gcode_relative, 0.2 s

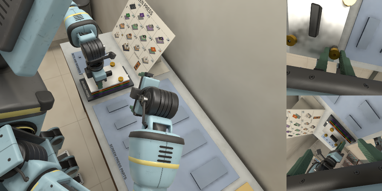R 459 -225 1100, 20 66 -73, -60 -50 -62, 110. L 404 -9 934, 0 0 -100, -12 -99 0, 25. Base. Camera 219 -501 1631, 39 39 -83, 81 -58 10

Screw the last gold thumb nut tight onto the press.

T2 G91 G1 X0.1 Y-0.1 Z-4.1 A-0.2 B0.1 C0.0 S19.6
